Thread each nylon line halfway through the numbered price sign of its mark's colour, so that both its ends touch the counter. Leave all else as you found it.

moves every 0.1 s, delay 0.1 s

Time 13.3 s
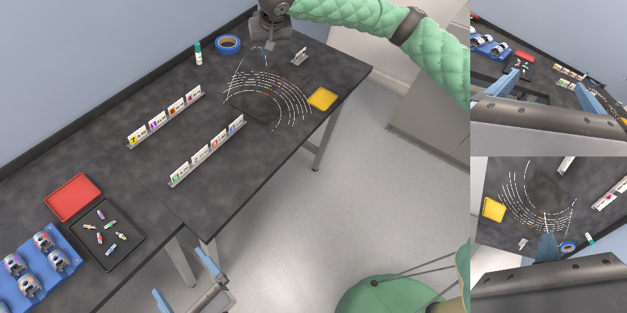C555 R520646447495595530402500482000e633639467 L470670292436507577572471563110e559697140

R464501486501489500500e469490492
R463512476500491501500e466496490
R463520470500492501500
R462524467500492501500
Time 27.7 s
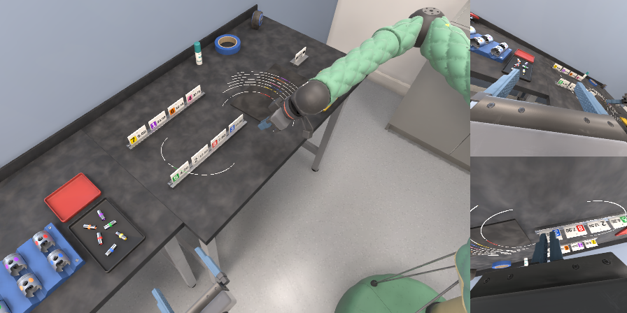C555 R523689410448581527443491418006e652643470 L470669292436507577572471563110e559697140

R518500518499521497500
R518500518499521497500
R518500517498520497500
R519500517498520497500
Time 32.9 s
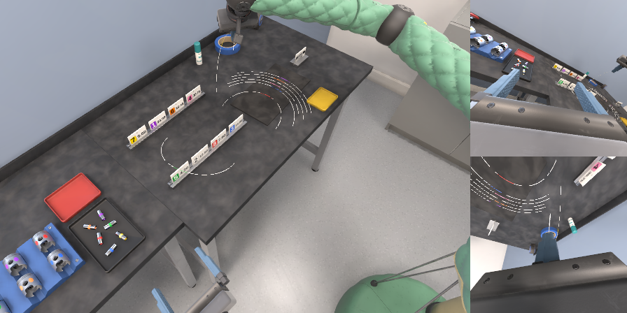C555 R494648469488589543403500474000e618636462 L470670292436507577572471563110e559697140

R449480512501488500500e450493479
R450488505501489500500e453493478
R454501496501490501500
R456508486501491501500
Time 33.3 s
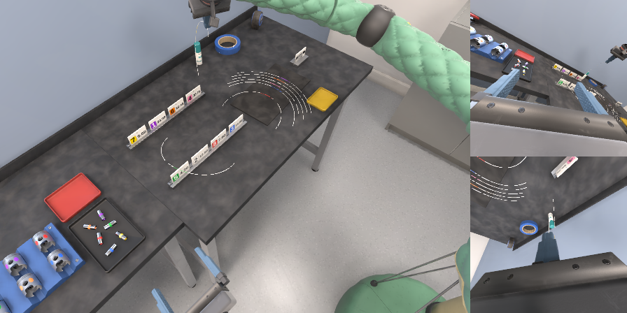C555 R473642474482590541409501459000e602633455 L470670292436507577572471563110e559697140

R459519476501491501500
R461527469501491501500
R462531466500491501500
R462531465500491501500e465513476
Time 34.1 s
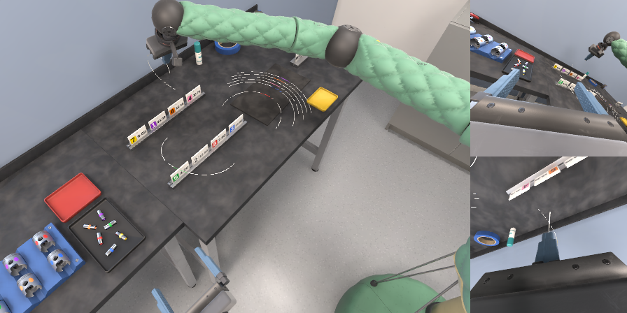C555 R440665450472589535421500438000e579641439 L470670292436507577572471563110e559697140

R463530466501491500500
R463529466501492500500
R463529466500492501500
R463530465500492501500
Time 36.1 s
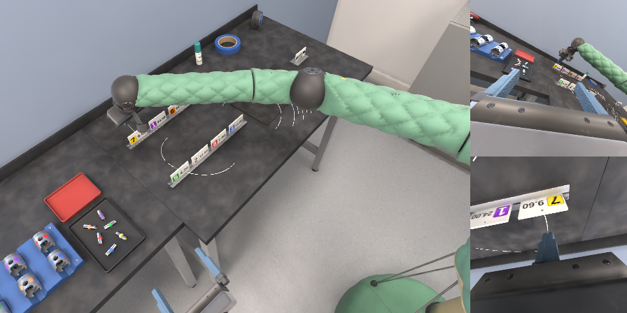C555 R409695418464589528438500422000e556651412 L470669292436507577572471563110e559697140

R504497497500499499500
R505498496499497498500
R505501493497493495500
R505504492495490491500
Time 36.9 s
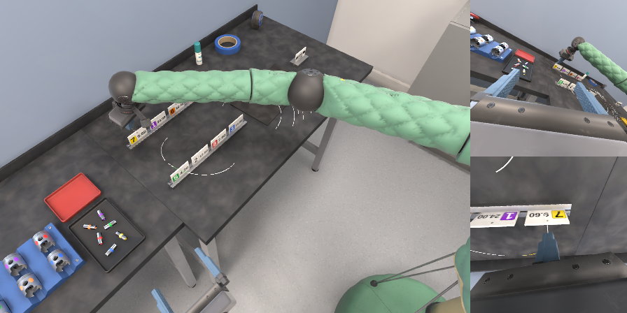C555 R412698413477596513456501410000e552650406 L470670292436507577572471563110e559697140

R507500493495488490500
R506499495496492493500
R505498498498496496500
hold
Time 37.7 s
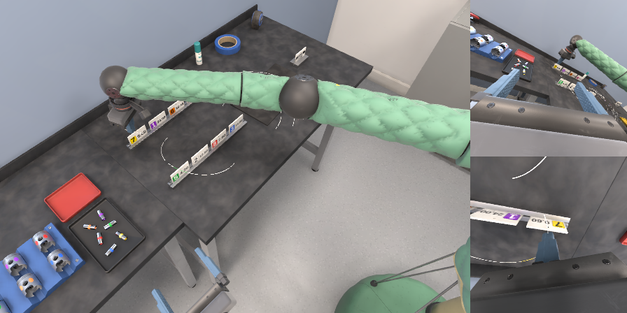C555 R414699411489599504470500405000e547647398 L470669292436507577572471563110e559697140

hold
R503498499
hold
hold
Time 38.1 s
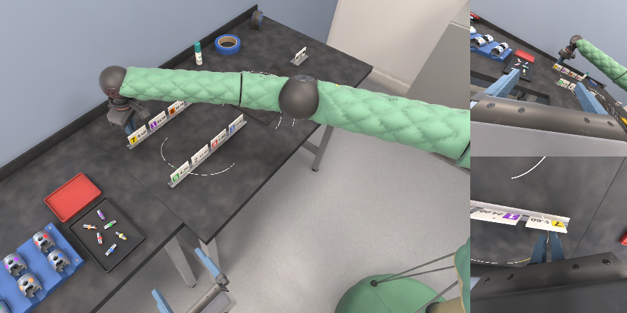C555 R414698411489599504470500405010e547647398 L470669292436507577572471563110e559697140

R503496500500500501528
R503491500
R503486500500501501513
R503482498501503501500
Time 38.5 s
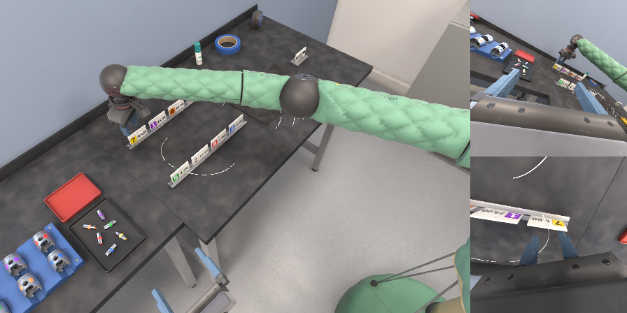C555 R414696411488599504470500405044e548646400 L470669292436507577572471563110e559697140

R505484497502507504500
R509489494504512507500e508506515
R513496494504515508500e515509521
R514498492505516509500e513512518 L501498501
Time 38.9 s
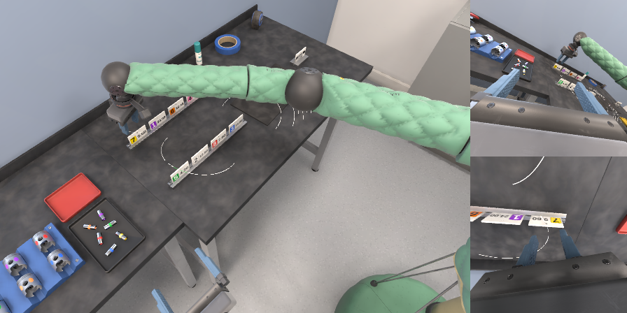C555 R417692409481598511456502410044e554648410 L470669292436507577572471563110e559697140

R514498492505516509500e512512514
R514499490505516509500 L501499500
R512503493504514508500
R508511495502509505500
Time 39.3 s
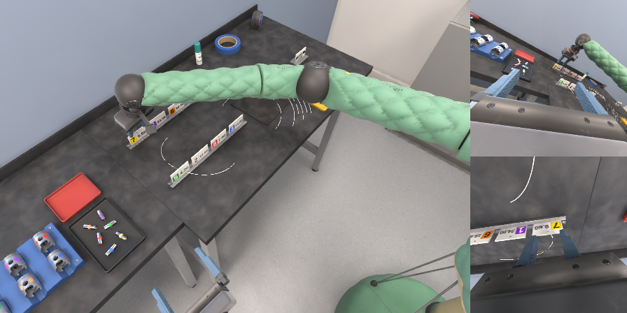C555 R422692406473594523437501422044e561652418 L470669292436507577572471563110e559697140

R504514498501504502500
R502514499
R502509499
hold
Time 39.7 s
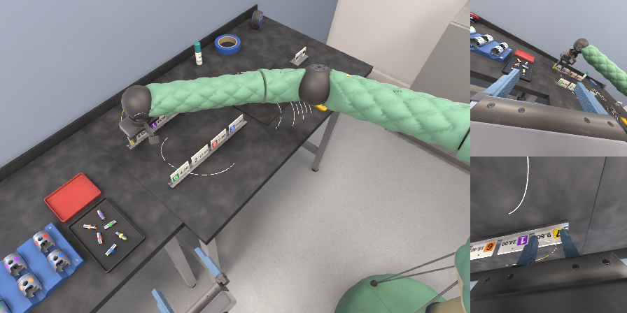C555 R423698406472593524435500424044e562655419 L470670292436507577572471563110e559697140

hold
hold
hold
R500498499500501501460
R501498499500501501460
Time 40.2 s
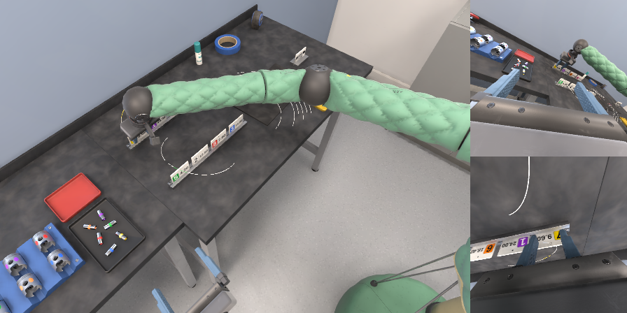C555 R423698406472593524435500424044e562655419 L470669292436507577572471563110e559697140

R501498500500500500464
hold
hold
hold
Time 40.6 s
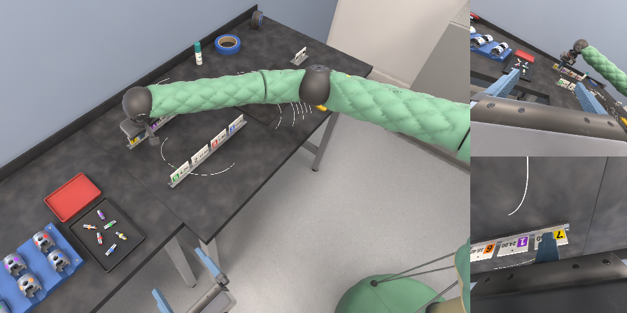C555 R423698406472593524434500425000e562655419 L470669292436507577572471563110e559697140

R503498498500499501500
R506498497501497501500
R510498495502493502500
R515498493503488504500
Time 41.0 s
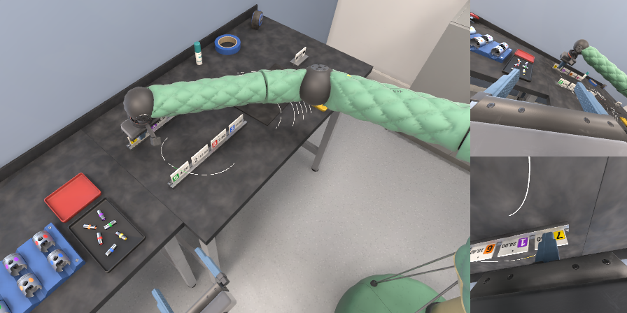C555 R424698405470592525436500423000e565656422 L470670292436507577572471563110e559697140

R520498492503484505500
R523498491503483506500e522506522
R523498491503482506500
R524499493502482506500
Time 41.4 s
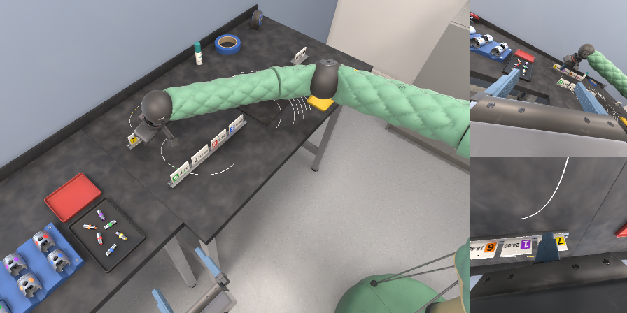C555 R432698401458588521455500411000e576658433 L470669292436507577572471563110e559697140

R524501494502482506500
R525501496502482507500
R525502498501482507500
R526502500500482506500
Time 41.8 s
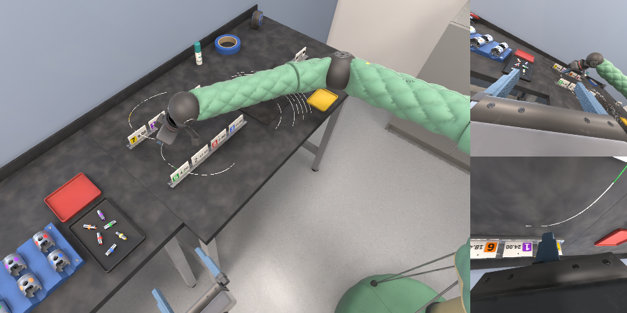C555 R442699400446583512479500402000e590660444 L470670292436507577572471563110e559697140

R525503501500482506500
R525504503500482507500
R525505505500481507500e531502517
R524505506499482507500e531500516
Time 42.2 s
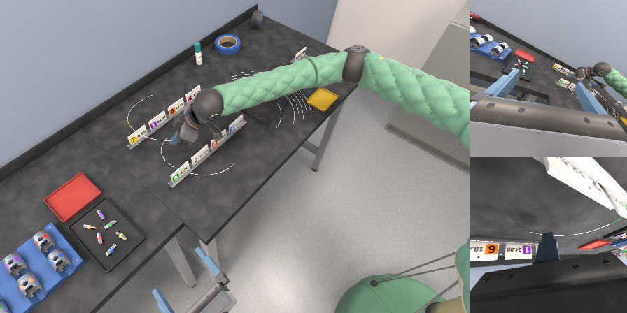C555 R452701401437578497505500400000e605661453 L470670292436507577572471563110e559697140

R523505507498483507500
R521506508498483506500
R518504507499486505500
R512503505499490504500
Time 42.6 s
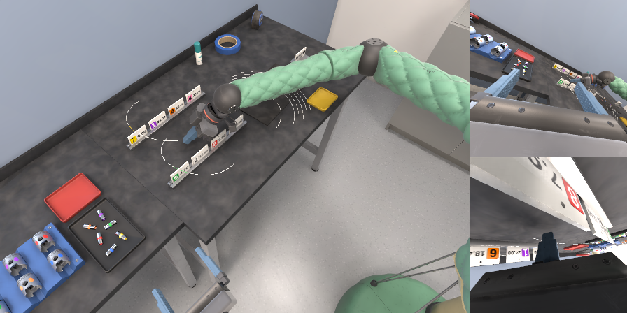C555 R461704404434572480529500404000e617661459 L470669292436507577572471563110e559697140

R507501503499494503500
hold
R502498499500500500540
R501498498500500500540
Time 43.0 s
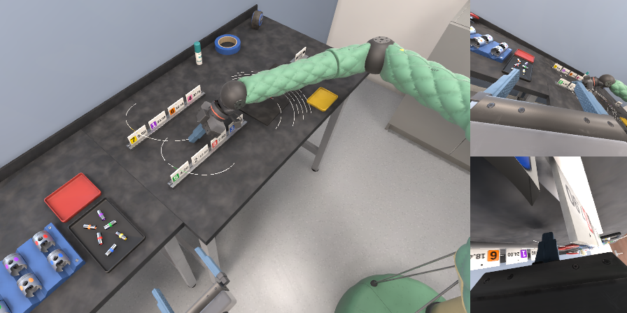C555 R463705406433569474535500406000e620661460 L470670292436507577572471563110e559697140

R501498499500500500540
R501498499500500500534
hold
hold
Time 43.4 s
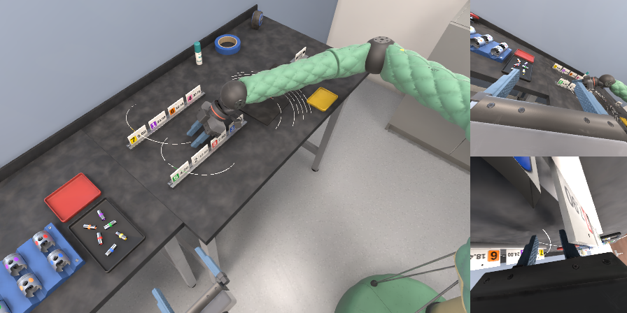C555 R463705406433569474535500406044e620661460 L470669292436507577572471563110e559697140

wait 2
R501491499
R502483500
R504470501500501500500
R507463501500503499465
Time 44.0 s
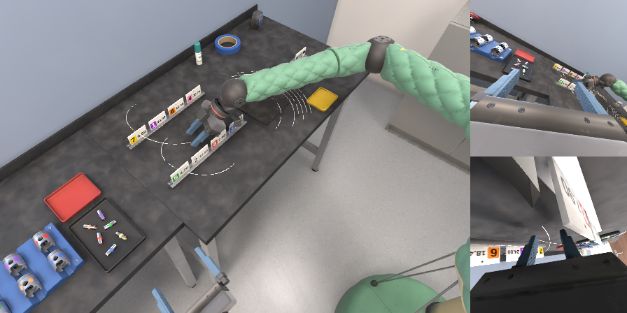C555 R463701406433569475535500406044e621659461 L470670292436507577572471563110e559697140

R512462504499507498500
R518470507498510497500e507487505
R526482511498514496500
R532492513497517496500
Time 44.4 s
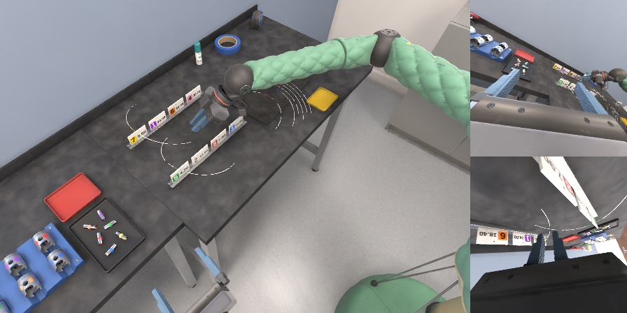C555 R469688408433571480525497403008e626653464 L470669292436507577572471563110e559697140

R535498514497519495500
R535500514497519495500
R535500514497519495500
R535501514497519495500
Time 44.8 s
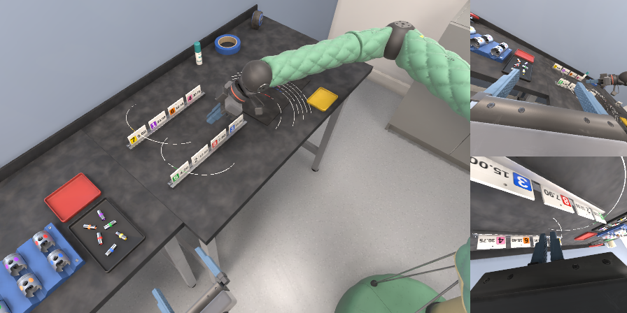C555 R483687415434575495498492400008e637650467 L470669292436507577572471563110e559697140

R536501514497519495500
R537501514497519495500
R537500515497519495500
R536500514497519494500
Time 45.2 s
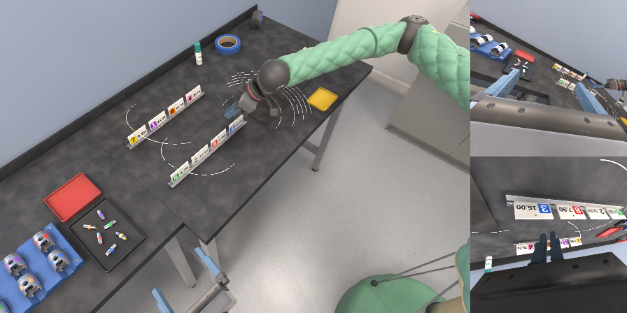C555 R497688421440579509471489405008e647647469 L470669292436507577572471563110e559697140

R537500514497519494500
R537500513497519495500
R538500513497520495500e514491502
R537500513497519495500
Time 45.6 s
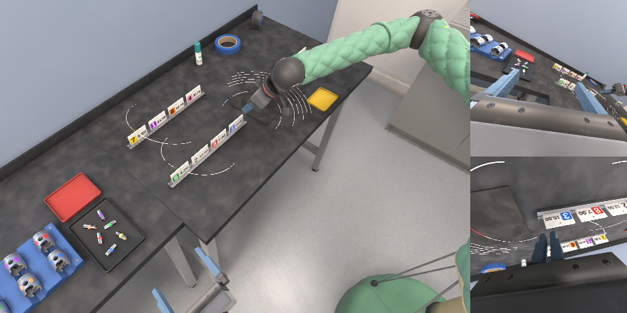C555 R512689427450584520445487417008e655643471 L470670292436507577572471563110e559697140

R537500513497519495500
R537501513497519494500
R538500513497520494500
R537500513497519495500
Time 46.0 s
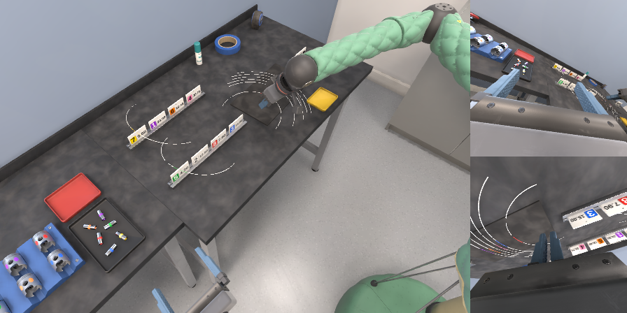C555 R527690433463589528424489436008e663639471 L470669292436507577572471563110e559697140

R538500513497519495500
R538500512496519495500
R537502512497519495500
R535505511497518495500
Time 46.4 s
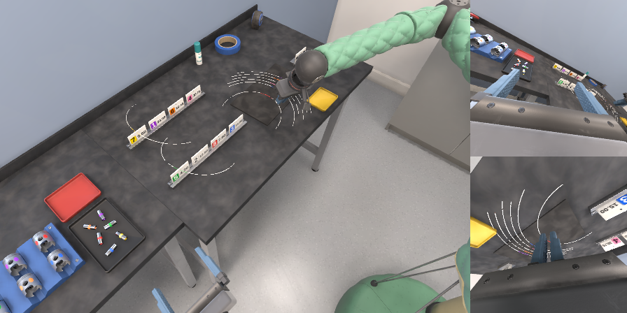C555 R542691439478592532409492459008e672635471 L470669292436507577572471563110e559697140

R533512510497517495500
R531517510497516495500
R527521509498513496500
R524522507498512497500
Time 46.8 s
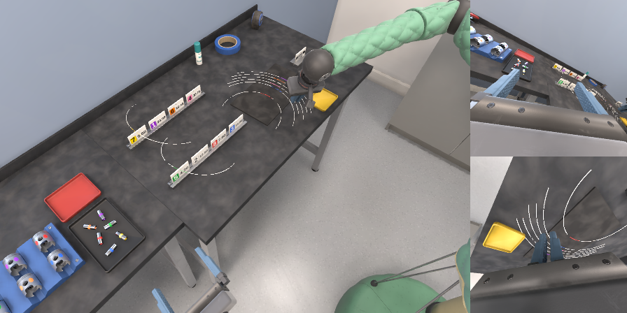C555 R555697444492594532402497482008e678631471 L470670292436507577572471563110e559697140

R518517505499509498500
R511510503499505498500
R505503501
R502500499
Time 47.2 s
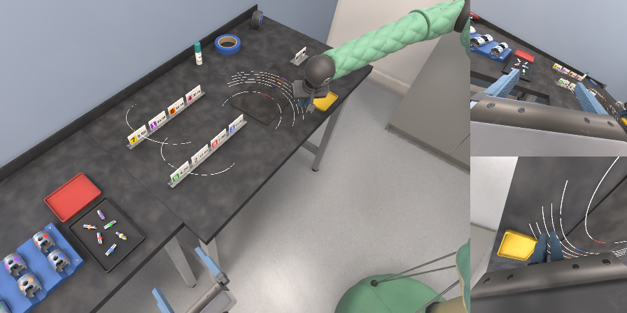C555 R561704446498595531400500493008e680630471 L470669292436507577572471563110e559697140

hold
hold
R501502499
R501506499
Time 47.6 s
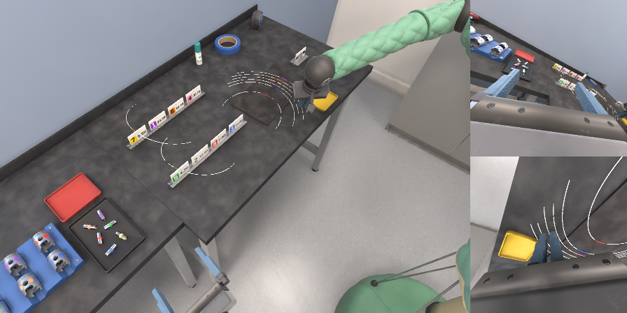C555 R562704446498595531400500493008e680631471 L470669292436507577572471563110e559697140

R501509499
R501509499
R500506499
R500503499
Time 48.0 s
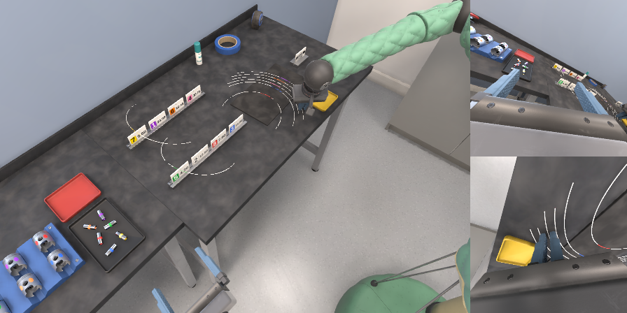C555 R562708446498595531400500493008e680631471 L470670292436507577572471563110e559697140

hold
hold
R501500499500500500492
hold
hold
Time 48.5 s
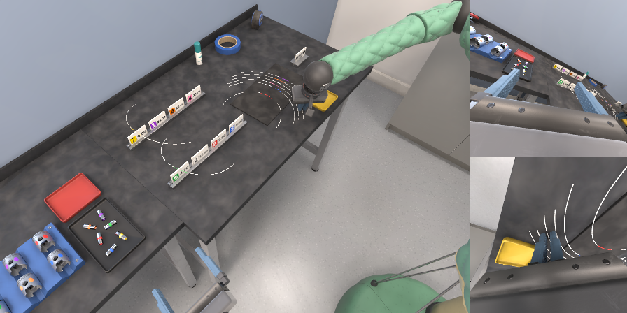C555 R561709446498595531400500493000e679631471 L470669292436507577572471563110e559697140

hold
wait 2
R501496499
R501491499
R499481498
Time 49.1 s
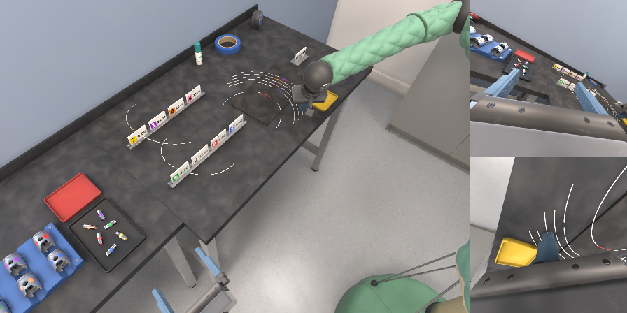C555 R561708446498595531400500493000e680631471 L470670292436507577572471563110e559697140

R496472497500499500500
R492461495500498500500
R489453494500497500500
R486447493500496500500
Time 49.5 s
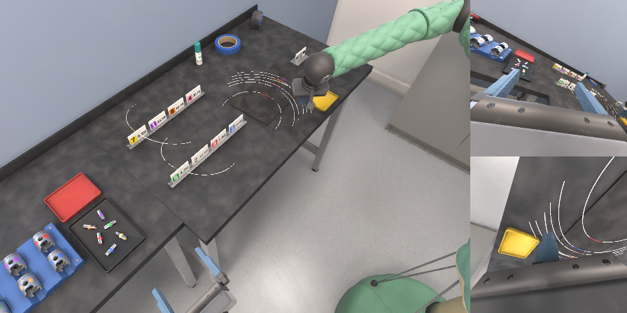C555 R559696445497595530400500491000e678631471 L470669292436507577572471563110e559697140

R484446492500496500500
R481446491500496500500
R478447490501496500500
R474452490501496500500e458510501
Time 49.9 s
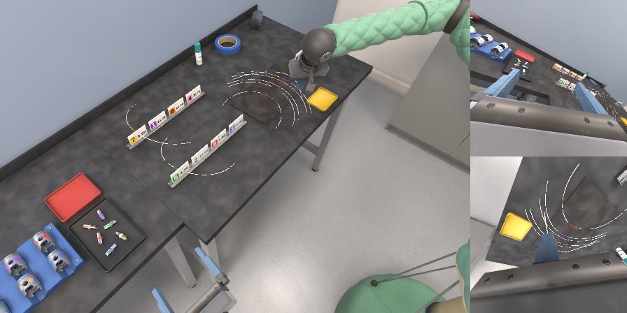C555 R552674442495595530401500485000e670634472 L470670292436507577572471563110e559697140

R468455489500496500500e450510499
R461459489500496500500e443510497
R457464488500496500500
R454465488501496500500
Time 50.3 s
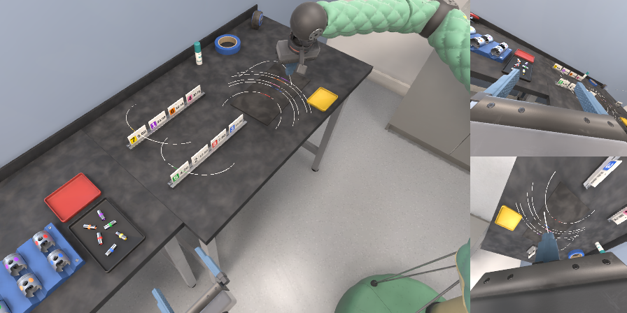C555 R538657438494595530402500479000e650637470 L470670292436507577572471563110e559697140

R453466487501496500500
R454468488501496500500e440500487
R454470487500496501500e445491486
R457479486500496501500e454483487
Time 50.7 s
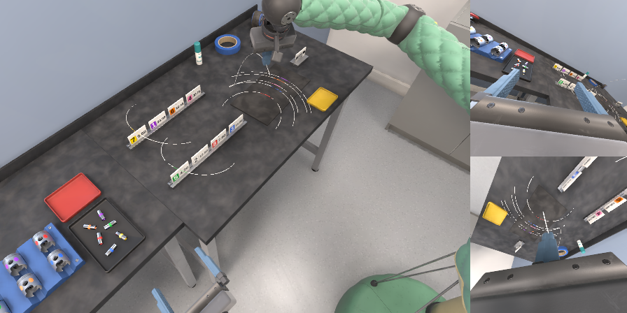C555 R518645433493595530404501474000e627637465 L470670292436507577572471563110e558697140

R458491484501495501500e460479487 Le498500502
R462509483501495501500e469479489 Le499501503
R464522482500496501500e472486489 Le499499503
R466534481500496500500e471499488
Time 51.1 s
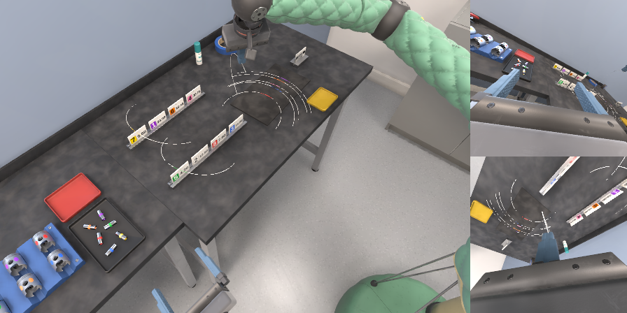C555 R501644426490595529405500468000e614628461 L470669292436507577572471563110e559697140

R468540480500496500500
R468543479500496501500
R468542478500496501500
R468543479500495501500
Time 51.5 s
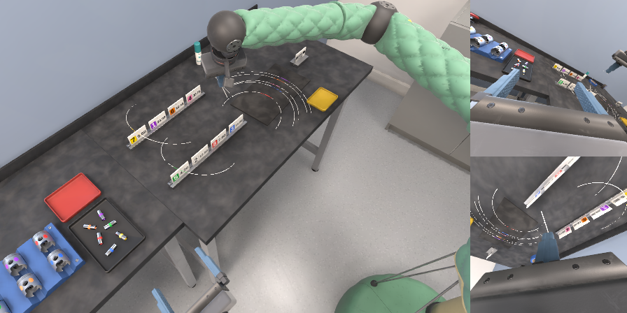C555 R487660418489595528407500463000e603633456 L470670292436507577572471563110e559697140

R469541479500495501500e468515482
R469542479500495501500
R469541478500495501500
R472538480500495500500
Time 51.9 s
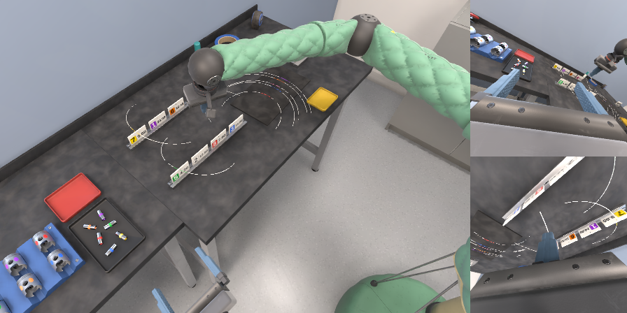C555 R474678410487595528410500456000e593640449 L470670292436507577572471563110e559697140

R475535481500494500500
R481529484500493501500e479512484
R487521488500494501500
R493513492500495501500
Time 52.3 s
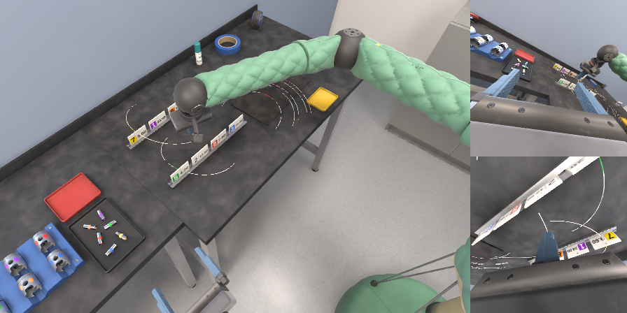C555 R464692403485595526414500449000e586644444 L470670292436507577572471563110e559697140

R497507494
R499502496
R500499498500499500500
hold
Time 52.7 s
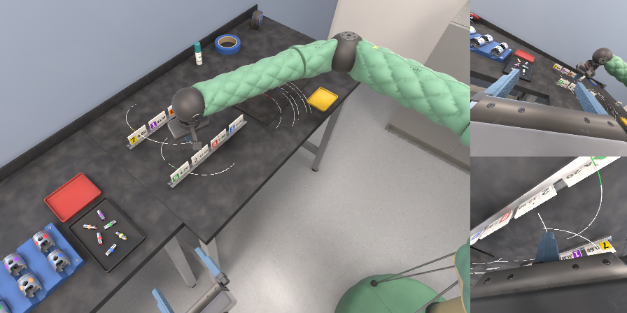C555 R462696401483595526416500446000e585645443 L470669292436507577572471563110e559697140

hold
R501498499
hold
R501498498
R502499497
R504500496
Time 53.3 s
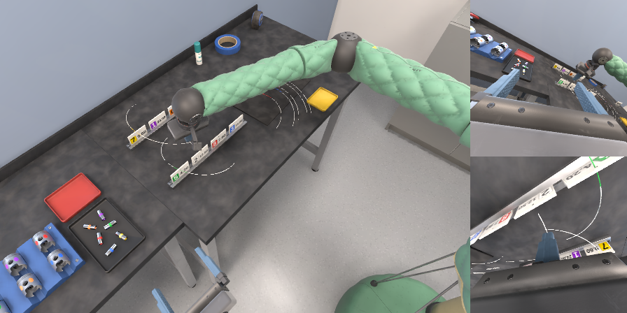C555 R462696400483595525416500446000e585645443 L470670292436507577572471563110e559697140

R505500495
R504499495
R503497496
R504497496
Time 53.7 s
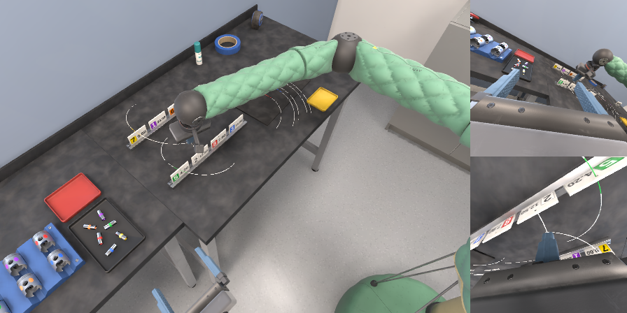C555 R464696399483595526416500445000e586646444 L470669292436507577572471563110e559697140

R505497496
R506499494497500498500
R508502492494500496500
R509504490490500494500
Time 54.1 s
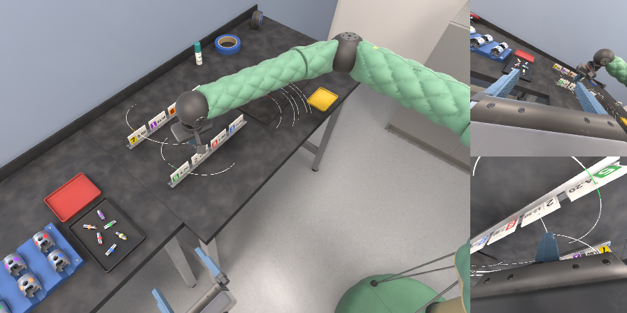C555 R466697397486597522416500445000e586646444 L470669292436507577572471563110e559697140

R510504489487500492500
R509502489487500491500
R508501491490500493500
R505499494493500496500
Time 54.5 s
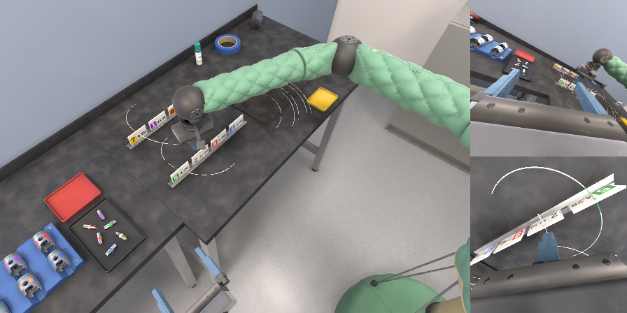C555 R469698393497600506416500445000e586649443 L470670292436507577572471563110e559697140

hold
hold
hold
hold
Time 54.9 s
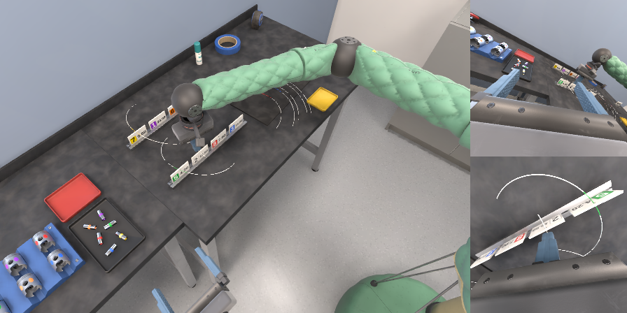C555 R470698392498600503416500446000e586649444 L470669292436507577572471563110e559697140

R501498499500500500510
hold
R501498499
hold
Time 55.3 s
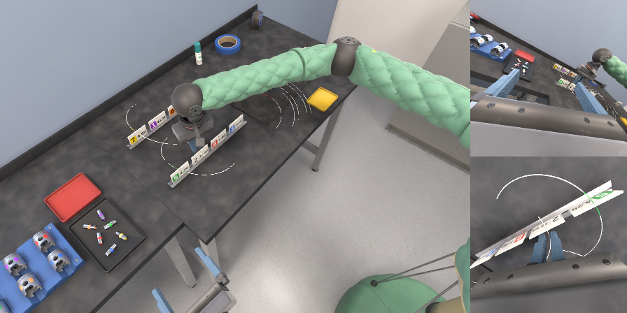C555 R470698392498600502416500446010e586649443 L470669292436507577572471563110e559697140

R501497499501500500528
R501493499
R500489499
R501484499501499501500
